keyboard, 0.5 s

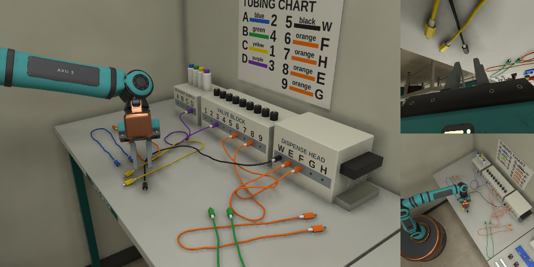R -171 472 837, 10 79 -60, 98 0 17, 27. Camera 1384, -1 42 91, 100 3 0

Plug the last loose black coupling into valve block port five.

> d2 f39 s13 e1
